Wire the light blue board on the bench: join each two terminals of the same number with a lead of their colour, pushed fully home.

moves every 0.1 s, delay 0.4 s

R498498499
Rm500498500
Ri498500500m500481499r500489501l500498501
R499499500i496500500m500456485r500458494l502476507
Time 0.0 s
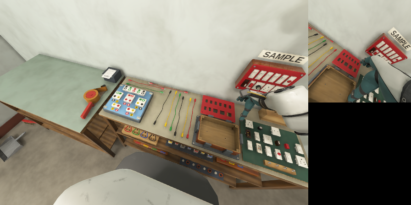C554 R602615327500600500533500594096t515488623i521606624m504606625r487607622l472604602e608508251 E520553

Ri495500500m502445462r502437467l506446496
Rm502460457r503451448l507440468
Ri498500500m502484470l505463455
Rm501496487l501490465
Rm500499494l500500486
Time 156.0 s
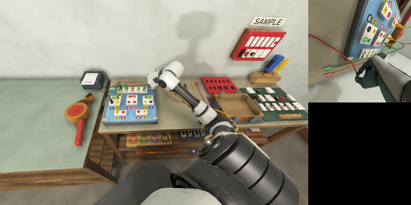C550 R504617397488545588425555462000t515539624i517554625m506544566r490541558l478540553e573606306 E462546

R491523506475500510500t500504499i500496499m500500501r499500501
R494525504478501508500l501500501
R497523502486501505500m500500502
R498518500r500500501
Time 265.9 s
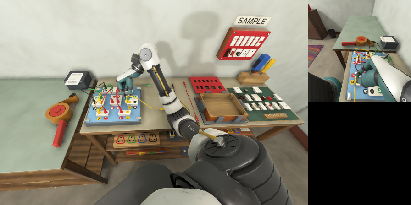C550 R471603342502585447403515520000t514536626i518551625m507545566r490541559l478541553e534609316 E462546

hold
hold
hold
R499505499501503499500
R499511499501508498500
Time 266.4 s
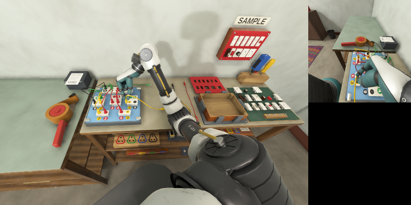C550 R471603343500585447403514521000t514536626i518551625m507545566r490541559l478541553e534609316 E462546

R500513498500515499500
R502512498500521499500
R502513498499522496500
R500514498497519494500
R498516498497511495500
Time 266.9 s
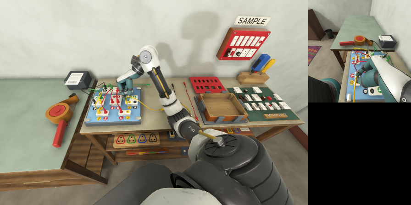C550 R471606343499585447405515526000t514536626i518551625m507545566r490541559l478541553e535611314 E462546

R498516499
R500510499
hold
hold
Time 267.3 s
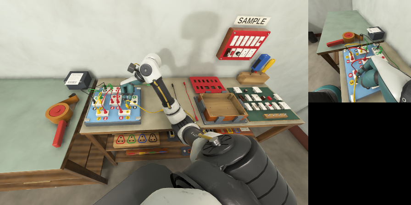C550 R471612343488584448417520552000t514536626i518551625m507545566r490541559l478541553e539616308 E462546

hold
hold
R497501500
R496503500
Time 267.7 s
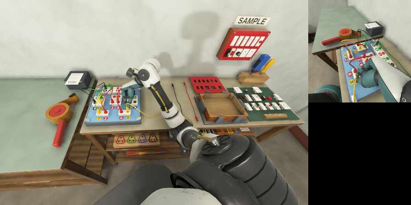C550 R471617343488584447419523554000t514536626i518551625m507545566r490541559l478541553e538618306 E462546

R497504500
R499504499
R500505499500501500500
R500504499
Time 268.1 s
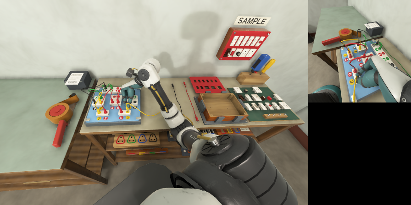C550 R470617343488584447419523554000t514536626i518551625m507545566r490541559l478541553e538618305 E462546

R500502499
hold
hold
hold
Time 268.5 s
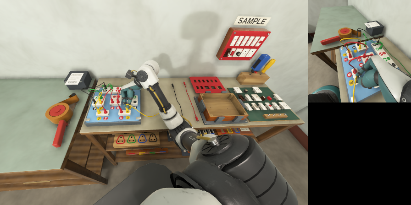C550 R470619343487584447419522555000t514536626i518551625m507545566r490541559l478541553e537619304 E462546

R500504499t502516496i501489496m500500499r500501499
R501508499t502518495i501487495m500500498r500501498l501500499
R501508498
R500506499m500500498r500501498l500501499
R500507499l500501499
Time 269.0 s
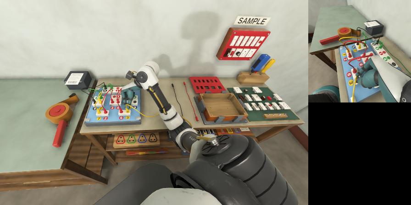C550 R470620343487584447420522555000t514536626i518551625m507545566r490541559l478541553e537620304 E462546

R500509499
R500510499
R501511500
R501510500
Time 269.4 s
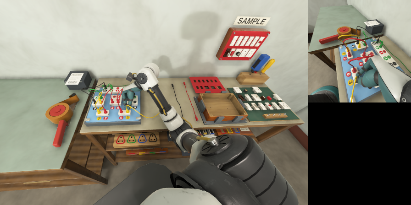C550 R470622344487584447419522555000t514534626i517550625m507545563r490543557l478542552e537620303 E462546

R501510500
R501510500
hold
R501510499
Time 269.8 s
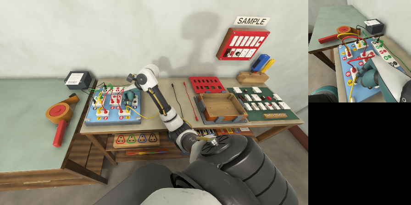C550 R470624345487584447419522555000t515533627i517548625m507545563r490543556l478542551e537621303 E462546

hold
R501509498
R501506498
R500503498t499521494i501492497
R500500498
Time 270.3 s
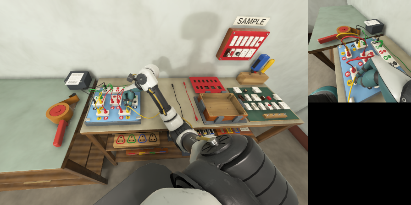C550 R470624345487584447419522555000t516532627i517547624m507545563r490543556l478542551e537620304 E462546

R500498498t499520494
R500497498i501492497
Rt501519495m500500501l500499500
R499498499t501513496i501496498m500500503r500499502l500499502
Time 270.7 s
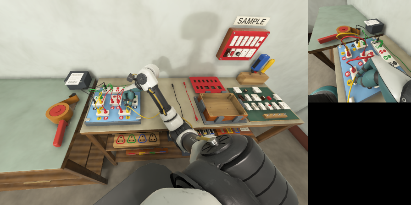C550 R470624345487584447419522555000t516532627i517547624m507545563r490543556l478542551e538620303 E462546

Rt501505497i499505500m500500506r500499504l501499503
R499498499t501499498i499512501m500500506r500498505l501498506
Rt501499498i498515501m499500506l500499504
Rt501499499i498513499m499500505
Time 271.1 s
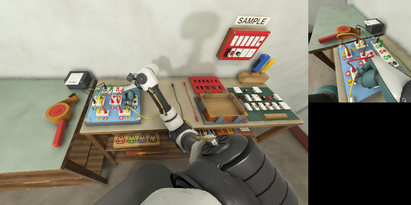C550 R470623344487584447420523555000t514534626i517549625m507545563r490543556l478542551e538620303 E462546

Ri499505499m500500502r500500502l500500502
Rt501500499i500499500m500500502
R500497499m500499501r500500502
R501489503i500499500r500500502l500500501
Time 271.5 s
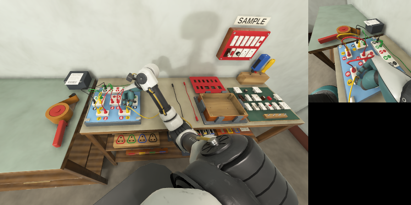C550 R470623344487584447420523555004t514532625i516558626m506544570r490541561l479540556e537620303 E462546

R503479508501500500500
R506468510506502500500t500500501r500500502
R511462508512504499500l501499501
R516459503518506498500
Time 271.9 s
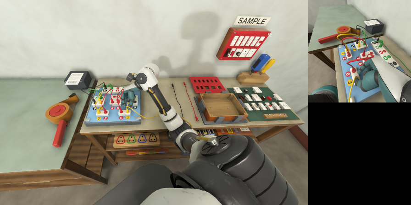C550 R470623344487584447420523555006t515532624i515561625m506544574r490541564l478540558e537620303 E462546

R519461499524508498500
R521471497526510497500
R523481499526511496500
R523492502524511495500
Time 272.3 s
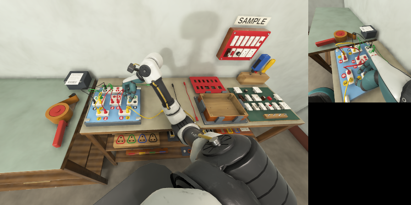C550 R473610349486590458422516560006t515532624i516561625m506544574r490541566l479539560e539616309 E462546

R522499506522511493500
R522500506519512491500
R523499504517513489500
R527500500514513485500
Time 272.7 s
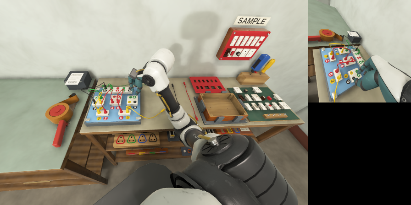C550 R483600351486599495432494573005t515532624i516561625m506544574r490541566l479539560e542617307 E462546

R532503497512513481500
R537510493507510477500
R539520492503506474500
R535535493501499475500
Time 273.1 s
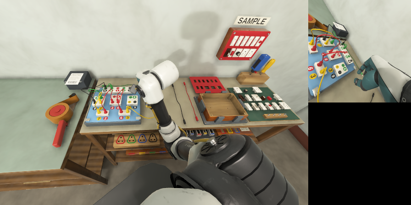C550 R493599354500597523444481581005t515532624i515561625m506544574r490541566l479539560e531625295 E462546

R526547494500491479500
R518549495500488485500
R511542496501489492500
R507534498501492497500
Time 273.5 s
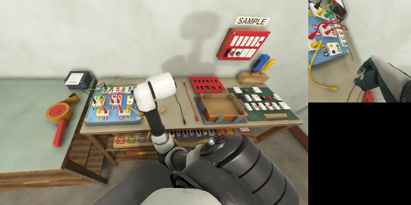C550 R510605353533589531449490586005t515532624i515561625m506544574r490541566l479539560e524629284 E462546

R505525499500496499500
R502512499
hold
R498499499
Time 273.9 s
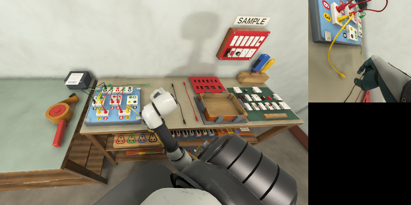C550 R517624352544582537436500577005t515532624i515561625m506544574r490541566l479539560e544633268 E462546

hold
hold
hold
hold
